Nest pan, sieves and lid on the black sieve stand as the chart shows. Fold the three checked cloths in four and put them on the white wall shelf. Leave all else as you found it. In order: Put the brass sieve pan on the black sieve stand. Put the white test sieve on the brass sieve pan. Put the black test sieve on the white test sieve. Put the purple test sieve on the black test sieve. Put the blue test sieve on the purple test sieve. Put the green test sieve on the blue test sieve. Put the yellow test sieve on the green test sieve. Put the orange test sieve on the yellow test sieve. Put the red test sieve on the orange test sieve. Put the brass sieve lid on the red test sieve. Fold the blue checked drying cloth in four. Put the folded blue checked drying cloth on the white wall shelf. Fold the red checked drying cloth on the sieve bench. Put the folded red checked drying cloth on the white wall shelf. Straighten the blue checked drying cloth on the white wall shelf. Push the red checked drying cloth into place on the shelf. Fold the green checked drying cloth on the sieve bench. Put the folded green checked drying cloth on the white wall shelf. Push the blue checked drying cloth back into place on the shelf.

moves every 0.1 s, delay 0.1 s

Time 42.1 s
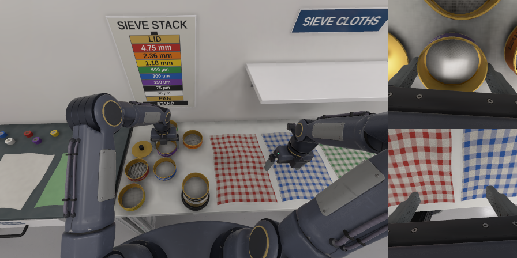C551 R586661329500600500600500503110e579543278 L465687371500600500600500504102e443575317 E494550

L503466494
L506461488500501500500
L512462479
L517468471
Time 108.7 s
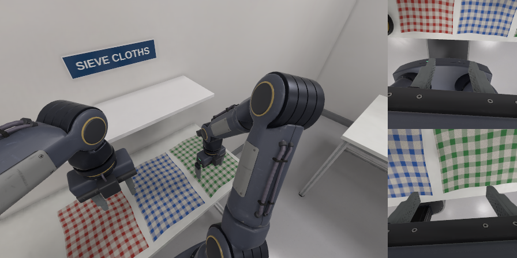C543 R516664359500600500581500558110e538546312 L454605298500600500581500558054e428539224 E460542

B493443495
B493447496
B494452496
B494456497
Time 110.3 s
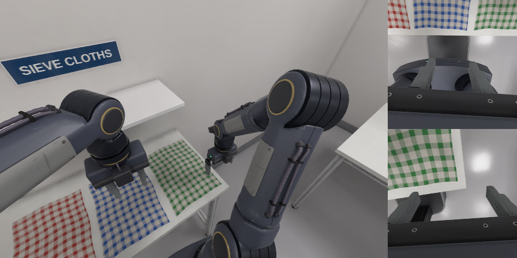C545 R532663356500600500588500547110e549545307 L464604303500600500588500547054e429539234 E467544

E611528
E591523
E559515
hold
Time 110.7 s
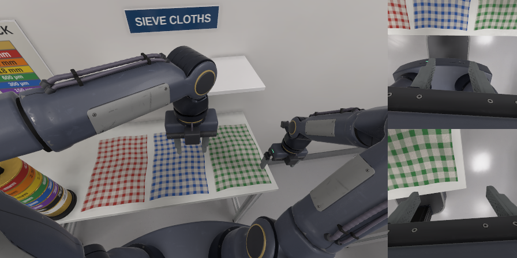C552 R590660325500600500600500499110e581542274 L505602313500600500600500498054e440536268 E496551

hold
hold
hold
hold
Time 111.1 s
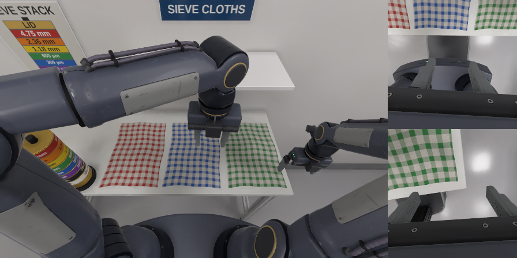C553 R596660319500600500600500492110e584542269 L510601312500600500600500492054e443535272 E500552

hold
R493500501500496500497 L495506501500504500500
R486501503500491500500 L492513505500509500500
R480503506500487500500 L488520508500513500500
R476504507500484500500 L486524510500515500500
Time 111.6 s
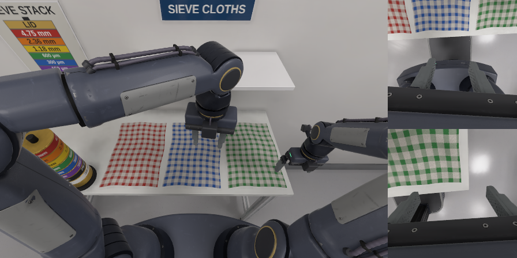C553 R593661320500600500600500501110e584542270 L508605314500600500599500483054e442536273 E500552

R474504507500483500500 L485526511501516500500
R473504508501482500485 L485526510501517500500
R474504507500482500500 L485526510500517500500
R474504508500482500494 L484527511500517500500
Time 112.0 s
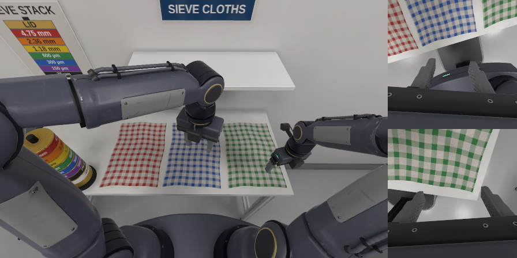C553 R582663324500600500596500527092e583543274 L502617319500600500591500459054e441537275 E500552

R474504508500483500500 L485526511500517500500
R474504507500483500495 L485526510500517500500
R474504508500483500500 L485526510500517500500
R474504509501482500495 L485526511501517500500
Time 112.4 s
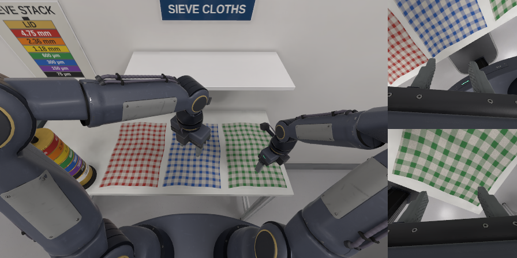C553 R570665327500600500585500552082e582544280 L496629324500600499577500436054e439538280 E500552

R474504508501482500500 L486526511501517499500
R474504507500483500496 L485527511500517500497
R474504508500483500500 L485526511500516500500
R474504508500482500494 L485527511501517500500
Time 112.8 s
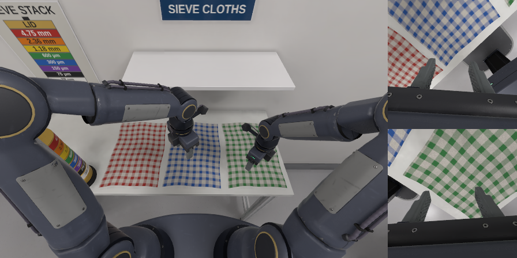C553 R559667331500600500569500573073e580546286 L489641329500600499558500418054e439541286 E500552

R475504507500483500500 L485525511501517500500
R474504508500483500495 L485526511500517500500
R473504508500482500500 L485527511500517500500
R475504508500483500496 L486526510501517500500
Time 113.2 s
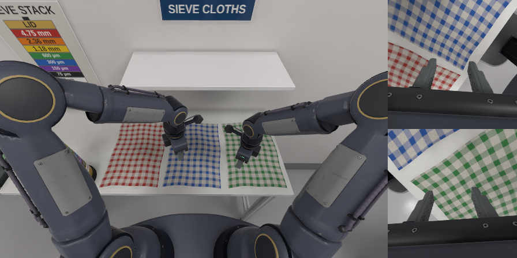C553 R548669335501600500547500588062e576549294 L483653335500600499535500406051e437545293 E500552

R475504507500483501500 L486525510501517500500
R476504507500482501495 L486525511500517500500
R480504508501483500500 L489521510500516500500
R483505508501484500500 L491519510501515500500
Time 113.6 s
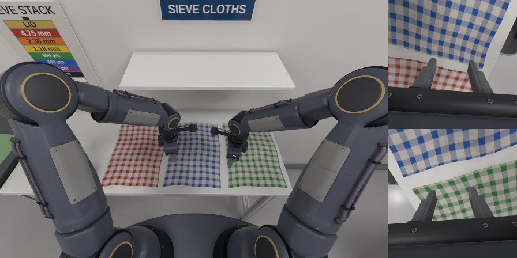C553 R538671339500600500521500598053e573552301 L477665340500600499509499400051e436550301 E500552

R481510513500487500500 L492524516501511500500
R480516519500492500500 L492530524500505500500
R482523527500496500500 L495533530
R487527532500499500497 L498531532
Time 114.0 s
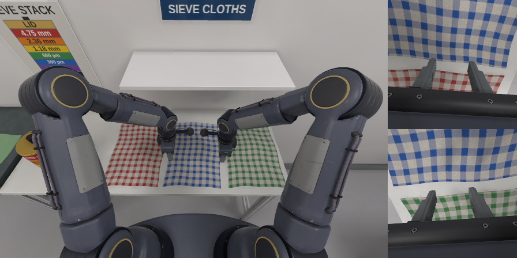C553 R528679348500600500504500600053e567561312 L474678350500600499496499400051e436562313 E500552

R492523527 L500524526
R496515517501500500500 L500515517
R498506508 L500506508
R499501502
